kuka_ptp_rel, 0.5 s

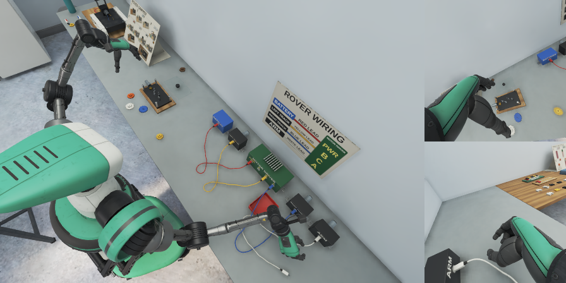R joints 33 21 31 79 -46 -82 117, 445 -708 902, 43 -57 -70, -80 -60 0, 13, tips 15 27 124, 15 67 125, 7 43 74, -10 41 65, -21 39 59. L joints 96 67 -41 99 78 -105 25, 476 359 1234, 0 0 -100, -100 0 0, 96, tips 15 12 123, 21 -106 124, 4 -106 125, -13 -107 122, -28 -104 102. Torso joints 247. Base. Camera 116 -448 1911, 40 32 -86, 66 -75 3

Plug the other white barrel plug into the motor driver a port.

R: PTP_REL {A1 1.95, A2 -3.44, A3 1.07, A4 -3.05, A5 -10.82, A6 -13.27, A7 13.98}
R: GRIP(13.1)
R: SET_ring({ring_x 0.0, ring_y -1.0, ring_z 1.2})
